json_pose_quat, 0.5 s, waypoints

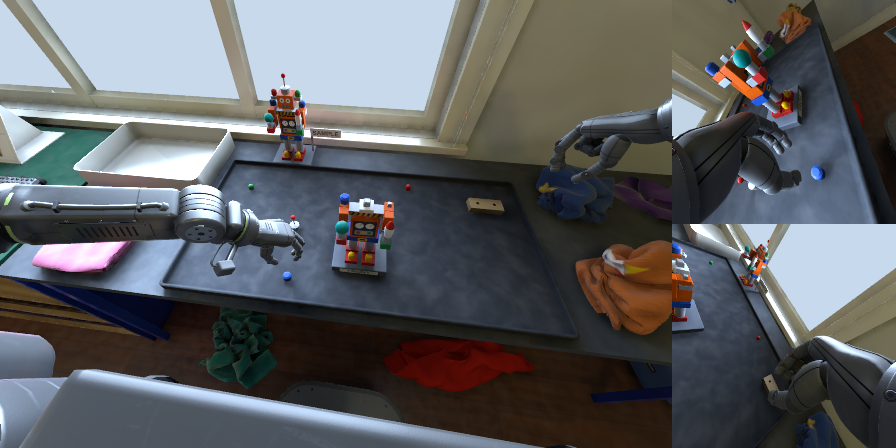R 499 -324 283, 0 0 -100, 87 50 0, 19, tips 13 23 104, 20 55 106, 5 55 105, -8 34 55, -18 33 50. L 382 157 85, 0 -1 -100, -51 86 0, 30, tips 12 -18 104, 20 -61 105, 5 -61 105, -8 -34 56, -18 -32 50. Base. Camera 127 10 554, 61 9 -79, 14 -99 0
{"right": {"position": [0.499, -0.324, 0.283], "rotation": [0.002, -0.502, -0.865, 0.001], "gripper": 0.019, "thumb": [0.013, 0.023, 0.104], "index": [0.020, 0.055, 0.106], "middle": [0.005, 0.055, 0.105], "ring": [-0.008, 0.034, 0.055], "little": [-0.018, 0.033, 0.050]}, "left": {"position": [0.382, 0.157, 0.085], "rotation": [0.000, 0.267, -0.964, 0.003], "gripper": 0.030, "thumb": [0.012, -0.018, 0.104], "index": [0.020, -0.061, 0.105], "middle": [0.005, -0.061, 0.105], "ring": [-0.008, -0.034, 0.056], "little": [-0.018, -0.032, 0.050]}, "base": [0.000, 0.000, 0.000]}

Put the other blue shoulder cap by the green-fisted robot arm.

{"right": {"thumb": [0.013, 0.024, 0.104], "little": [-0.018, 0.033, 0.049]}, "left": {"position": [0.374, 0.162, 0.022], "rotation": [0.002, 0.261, -0.965, 0.001], "index": [0.020, -0.060, 0.105], "middle": [0.005, -0.060, 0.105], "little": [-0.017, -0.032, 0.051]}}
